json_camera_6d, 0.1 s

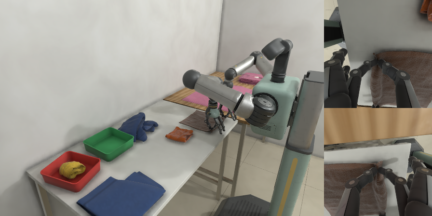R 463 53 1654, 2 92 40, 80 23 -55, 0, tips 0 -10 145, 23 77 145, 0 7 148, -23 84 143. L 329 129 1485, 3 92 40, -80 -22 56, 0, tips 0 9 145, 23 -78 145, 0 -7 148, -23 -78 145. Base. Camera 764, 0 -91 -41
{"right": {"position": [0.463, 0.053, 1.654], "rotation": [0.596, -0.332, 0.732, 0.803, 0.227, -0.551], "gripper": 0.000, "thumb": [0.000, -0.010, 0.145], "index": [0.023, 0.077, 0.145], "middle": [0.000, 0.007, 0.148], "ring": [-0.023, 0.084, 0.143]}, "left": {"position": [0.329, 0.129, 1.485], "rotation": [-0.605, 0.333, -0.723, -0.795, -0.223, 0.563], "gripper": 0.000, "thumb": [0.000, 0.009, 0.145], "index": [0.023, -0.078, 0.145], "middle": [0.000, -0.007, 0.148], "ring": [-0.023, -0.078, 0.145]}, "base": [0.000, 0.000, 0.000]}

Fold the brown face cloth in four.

{"right": {"position": [0.456, 0.032, 1.651], "rotation": [0.595, -0.333, 0.731, 0.803, 0.221, -0.553], "gripper": 0.000, "thumb": [0.000, 0.017, 0.130], "index": [0.023, 0.077, 0.145], "middle": [0.000, -0.031, 0.120], "ring": [-0.023, 0.089, 0.140]}, "left": {"position": [0.321, 0.107, 1.482], "rotation": [-0.605, 0.324, -0.727, -0.796, -0.221, 0.564], "gripper": 0.000, "thumb": [0.000, -0.018, 0.130], "index": [0.023, -0.078, 0.144], "middle": [0.000, 0.032, 0.120], "ring": [-0.023, -0.078, 0.145]}, "base": [0.000, 0.000, 0.000]}
